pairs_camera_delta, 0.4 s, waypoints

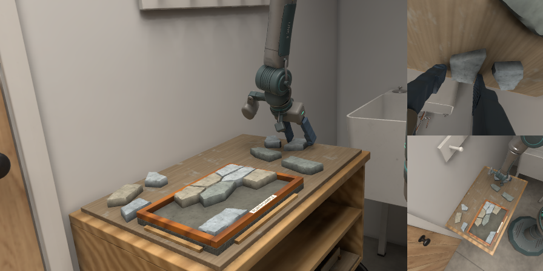R 280 6 1202, 36 64 68, -80 -17 58, 57. Base. Camera 397, -9 -96 -27

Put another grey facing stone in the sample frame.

position x=+0 y=-1 z=+0 rotation rx=-0.1 ry=+0.0 rz=+0.0 grip=-17 | base forward=+0 left=+0 turn_left=+0.0
